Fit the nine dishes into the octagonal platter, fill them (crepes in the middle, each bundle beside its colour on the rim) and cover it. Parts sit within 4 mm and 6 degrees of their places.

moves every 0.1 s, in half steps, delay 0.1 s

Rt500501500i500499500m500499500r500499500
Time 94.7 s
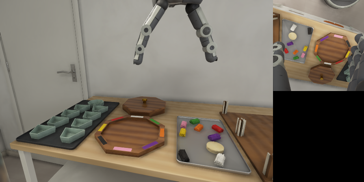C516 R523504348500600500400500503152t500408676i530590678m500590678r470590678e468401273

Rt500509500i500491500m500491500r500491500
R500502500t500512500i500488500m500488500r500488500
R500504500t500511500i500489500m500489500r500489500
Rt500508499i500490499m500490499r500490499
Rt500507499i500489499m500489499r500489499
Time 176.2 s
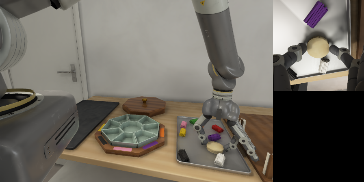C516 R571586373501600499585499447051t500461676i530609669m500536677r470611668e516441340

R500488500
R496478501500498500500t500504499r500501499
R473460509500486500500
R449448522500472500500
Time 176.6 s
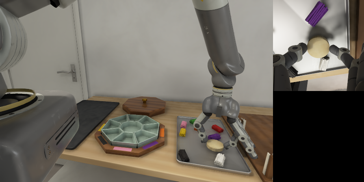C516 R569581374501600500587499451051t500462676i530609670m500536677r470610669e513437339

R426456530500460500500r500498501e463452492
R412472535500454500500e464460495
R410486537499450502500r500496502
R408492538499448502500
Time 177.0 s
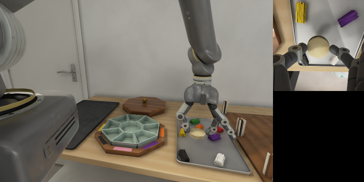C516 R551574381501600500599499483051t500462676i530609670m500536677r470608670e505428338

R408496538500450500500r500496502
R406498538500450500500r500496502
R408500538499450502500
R407500540499448502500
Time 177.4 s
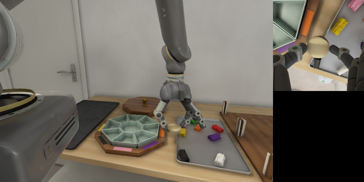C516 R530573389501600501597499523051t500462676i530609670m500536677r470603672e498423342

R408500538499448502500
R406500538499450502500e477492519
R406500538500450500500e479494519
R410502537500450500500
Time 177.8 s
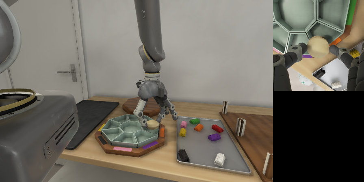C516 R509573398501600501581499559051t500462676i530609670m500536677r470603672e492421346

R414504536499452502500
R421506533499458502500
R446508523500470500500
R470508511502484501500
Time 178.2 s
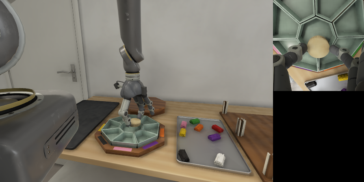C516 R493575405501600500558499581051t500462676i530609670m500536677r470603672e487422352

R489504503
R498500499499500502500
hold
R500500500500500500500
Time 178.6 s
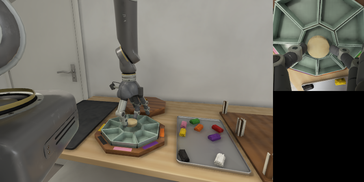C516 R491575405500600501556499583051t500462676i530609670m500536677r470603672e487422353

hold
hold
R502506501497500503500
R503514503495500505500
R503522503495500503500
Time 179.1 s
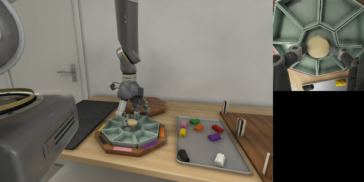C516 R492577405498600499556502583051t500462676i530609670m500536677r470603672e489424354

R500524500
R500518500
R500508500t500503499i500503498m500496500
R500504500t500501500i500501499m500499500
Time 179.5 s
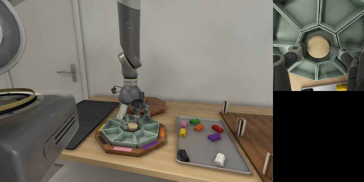C516 R492581405498600498556503583051t500462676i530609670m500536678r470603672e490427356

Rt500499500i500501500m500501500
Rt500498500m500501500
Ri500501499
hold
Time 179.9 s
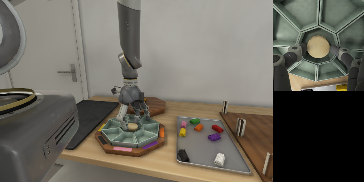C516 R492581405498600498556503583053t500461676i530608670m500537678r470603672e490427357

Ri500498502m500501500
Rt500497500i500497502m500503500
hold
R500498500t500496500i500500501m500504499
Rm500504500
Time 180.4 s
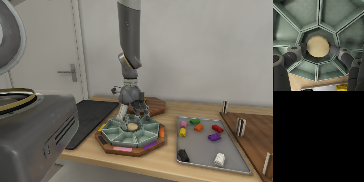C516 R492581405498600498556503583055t500459676i530607671m500538677r470603672e490426356

Rt500496500i500502499m500504500
hold
hold
R498488499t500507501i500520485m500494501r500522485
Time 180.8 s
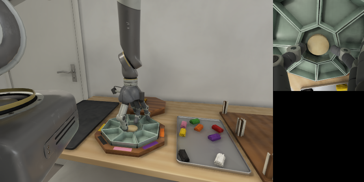C516 R492581405498600498556503583056t500459675i530606671m500538677r470603672e490426356

R503474497500496500500t500511500m500490501
R530466481502484501500
R559466464501470502500t500504500m500498500
R578476452503458505500t500504499i500500499m500495499r500500499
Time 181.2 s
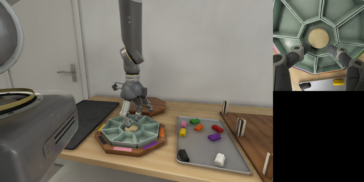C516 R498574401498600498545502589039t500468676i530624658m500530678r470623658e492423348

R586488448503454505500t500503500i500501499m500497500r500501499e556504428
R588496448501454502500t500504500m500496500e557512430
R588498448501454502500t500504501m500497501e552516435
R588500446501452502500t500501500i500499501m500498500
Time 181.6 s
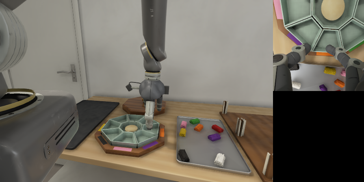C516 R517572390495600499511501599033t500471676i530625657m500527678r470622660e505425333

R586500446501452504500t500504499i500494505m500493498r500499501
R588500448501452504500t500501500i500499500m500498500r500502498
R588500448501452504500t500504499i500496503m500494498r500500499
R586502448501452502500t500501500i500503498m500500501r500503497
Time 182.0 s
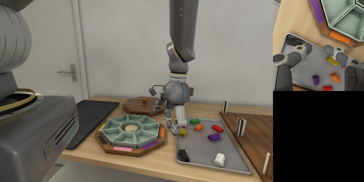C516 R537572378492600498474500597026t500473675i530622659m500523677r470621660e514430319

R586502448499454502500t500500501i500503498m500502501r500505496
R588502448499454504500t500499501r500503497e534536457
R588506448499452504500r500505496e533540459
R583510449499454502500i500501499r500502498
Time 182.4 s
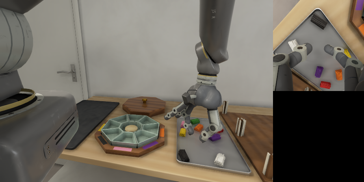C516 R556573366490599495441498581028t500473676i530623658m500524678r470623659e521438310

R576514455499458502500
R554516468498470501500
R529516483498484499500
R510510494
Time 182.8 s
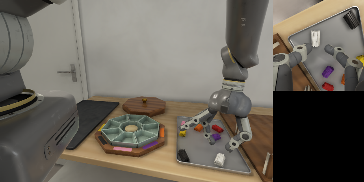C516 R569576359490599492424497565028t500473676i530623658m500524678r470625657e526444307

hold
hold
R500500500500500500500
hold
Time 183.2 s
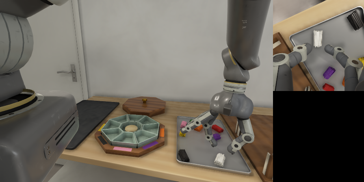C516 R569577359490599492424498565028t500473676i530623658m500524678r470625657e526445307

hold
R499510502500498500500
R501520504500496500500
R501530502
R502534501500498500500
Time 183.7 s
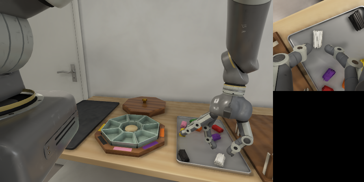C516 R569581359490599492423497563028t500473676i530623658m500524678r470625657e527447308

R500532500
R500524500t500505500m500496500
R500516500m500495500
R500508500t500505500m500495500
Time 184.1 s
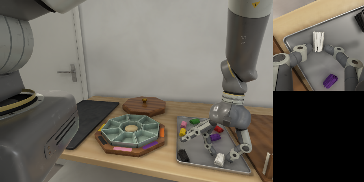C516 R569586359490599492422497563023t500476676i530623658m500522678r470625657e529451309

R498504501t500505500m500495500
R498504501t500502499i500501499m500497499r500499501
Rt500505498i500498501m500493497r500494505
Rt500504498i500495504r500493506
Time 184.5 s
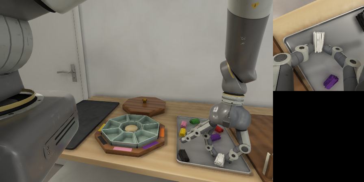C516 R569586359491599492422498563020t500477676i530622660m500520678r470624658e529451309

Rt500506499i500494505m500492498r500493506
Ri500496503m500493498r500492506
Ri500498501r500492506
Ri500499501r500492506
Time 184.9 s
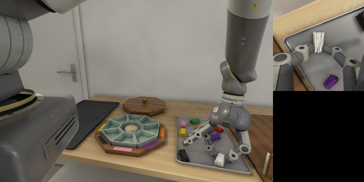C516 R569586359491599492422498563019t500477676i530612668m500520678r470614665e529451309

Rt500505498r500492505
R498502501
R498500501
R498490501i500501499r500496502
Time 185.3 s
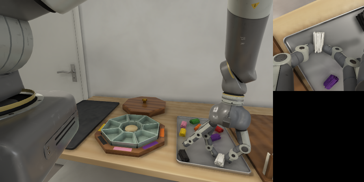C516 R569586359491599492422498563019t500477676i530612668m500520678r470606671e529451309

R495478505
R478460521500496500500e485472500
R458448541500492500500e479464509
R441456559500490500500e479466524
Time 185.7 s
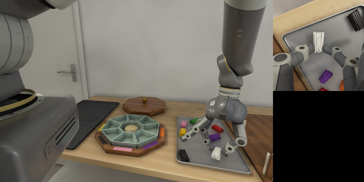C516 R564579364491599492420498560019t500477676i530608670m500520678r470603672e526445310

R431472569500488500500
R428484572499488502500
R428492572499488502500
R427496574500486500500
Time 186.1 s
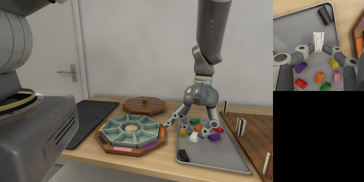C516 R549574380491599491415498553019t500477676i530608670m500520678r470603672e522440319

R425496574502486501500
R425498574501488502500
R428500572499488502500e491508549
R428500572499486502500e489510551
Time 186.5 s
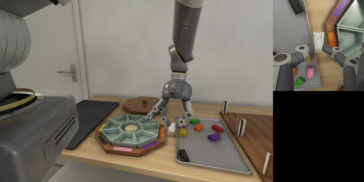C516 R532574396492599490410497544019t500477676i530608670m500520678r470603672e519440330

R427500574502486501500e486510554
R425500574502488501500e484510556
R426500572502488501500e483512558
R427502574502486501500e481516559
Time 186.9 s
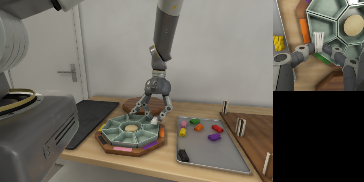C516 R516574412493599490406497535019t500477676i530608670m500520678r470603672e516443343

R428502572500486500500e478520560
R431504569500488500500
R438506563502490501500
R458506543502492501500
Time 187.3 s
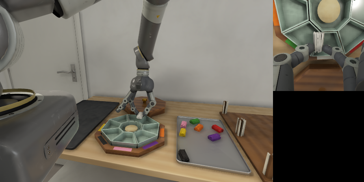C516 R500575428494599489403496525019t500477676i530608670m500520678r470603672e510447356

R476506521
R492504508
R499502502
hold
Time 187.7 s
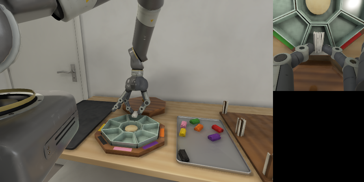C516 R497576431494599489403496524019t500477676i530608670m500520678r470603672e509448359

hold
R498506499499498498500
R496514499498498493500
R496524501
R500528500
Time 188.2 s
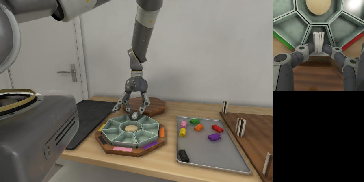C516 R497578430496599488403499523019t500477676i530608670m500520678r470603672e508449361

R502522499
R500512500t500504499i500503498m500495498
Rt500501500i500501499m500498500
Rt500499500i500501500m500501500
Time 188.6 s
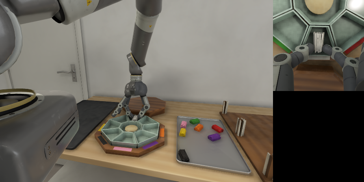C516 R497582430497599488403499523019t500477676i530609670m500520678r470603672e508451362

Rt500498500m500502500
Ri500501499
Rt500499500i500505496r500506496
Ri500511492r500513491
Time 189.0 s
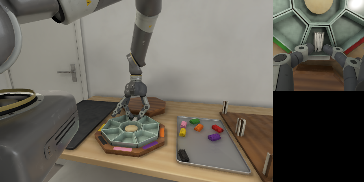C516 R497582430497599488403499523022t500476676i530608670m500522678r470603672e508451362

Ri500510493r500513492
Ri500510493r500511493
Ri500506495r500509494
Ri500505496r500507495
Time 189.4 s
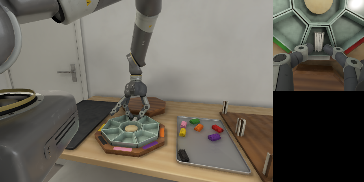C516 R497582430497599488403499523023t500476676i530620661m500522678r470618663e508451362

R500498500i500504496
R500488500r500503497
R504474499498502499500t500497500i500502498m500503500
R533466498498512499500r500502498
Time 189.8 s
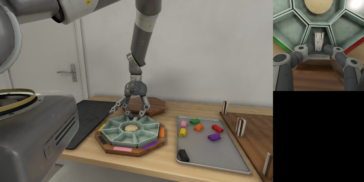C516 R497580430497599488403499523023t500476676i530623658m500522678r470622659e508449362

R567466497500522500500r500504496e518492472
R590476494500530500500e526502470
R599488494500534500500e527512476
R600496495500536500500r500503497e525520482
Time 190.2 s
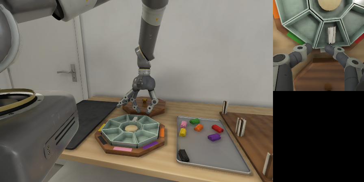C516 R512574430495599489409500541029t500473676i530625657m500525678r470622660e512450356

R601500493500536500500e524524486
R601500493501534498500e521526489
R603500494501534498500e520530493
R600500495500534500500r500503497e519534497
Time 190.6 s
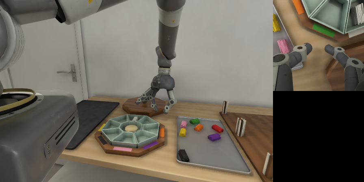C516 R535574428492599491423500564029t500473676i530625657m500525678r470621661e517456353

R600500495500534500500e519538499
R600502495501534498500e518544503
R601504493499534498500r500503497e514552508
R599506494501534498500e513558514
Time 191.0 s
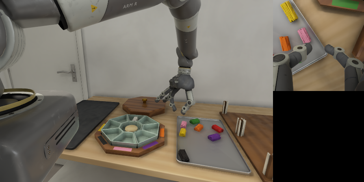C516 R557574427490599493443500582029t500473676i530625657m500525678r470619662e521466354

R590510494501532498500r500503497e510564517
R563512496501522498500r500503497
R535512499501512498500r500503497
R514506502r500503497
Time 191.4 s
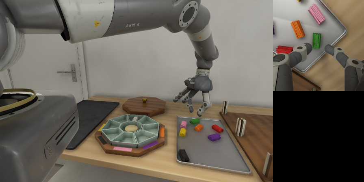C516 R574576426488599495461500592029t500473676i530625657m500525678r470617663e523478357

hold
Rr500505496
Rr500506495
R500500500
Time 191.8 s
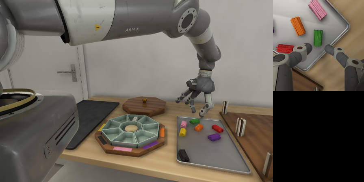C516 R575577427489599495462500592029t500473676i530625657m500525678r470617664e523478358

R500510500r500505496
R500520500r500505496
R500530500
R500536500r500503497
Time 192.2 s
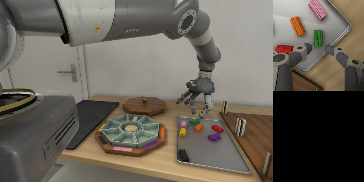C516 R575580427489599495462500592029t500473676i530625657m500525678r470622660e523481358

R500532500
R500524500t500505500m500495500
R500516500t500506500r500503497
R500508500m500494500
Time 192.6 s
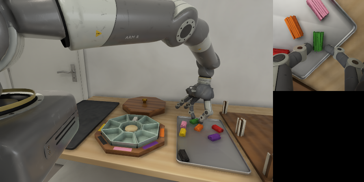C516 R575586426489599495462500592025t500474676i530625657m500523678r470621660e523485359

Rt500506500m500494500
Rt500502499i500499501m500496498r500503497
Rt500504498i500493506m500492497r500499500
Rm500493497r500497503
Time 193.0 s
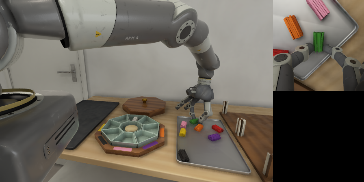C516 R575587426489599495462500592020t500477676i530623658m500520678r470620662e523485359

Rt500506498i500493506m500492497r500496503
Ri500492506m500492498r500497502
Ri500492506r500497502
Ri500492505r500494504
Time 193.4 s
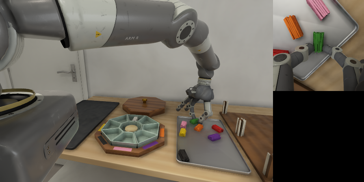C516 R575587426489599495462500592019t500477676i530614666m500520678r470614665e523485359

Ri500493504r500494504
hold
R500500500i500494503r500495503
R500490500
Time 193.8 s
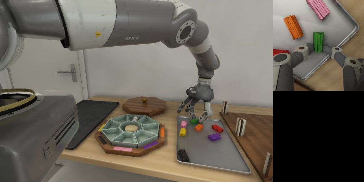C516 R575587426489599495462500592019t500477676i530606670m500520678r470608669e523485359

R496478501i500496502r500496502
R476456498
R452442494500496500500r500496502
R428450490502494501500e502408461
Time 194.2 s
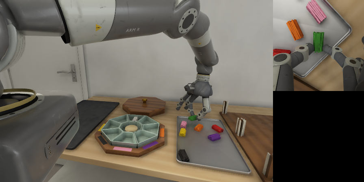C516 R570578426489599495460500592019t500477676i530603672m500520678r470604672e523473355

R410470489501494502500e498420460
R402486487501492502500
R400494489501492502500
R400498489501492502500
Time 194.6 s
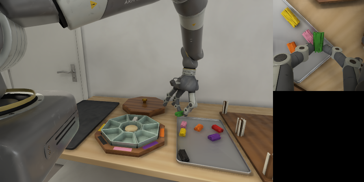C516 R549574423489599496455498589019t500477676i530603672m500520678r470603672e521456348

R402500487501492502500
R402500487501494502500e485462488
R402500489501494502500e486468492
R407504491501492502500e484472498
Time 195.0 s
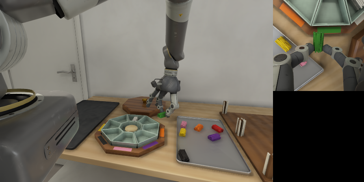C516 R527574421489599497451497587019t500477676i530603672m500520678r470603672e517447345

R418506491499492502500e485478502
R442506493499496502500
R470506496
R490504497
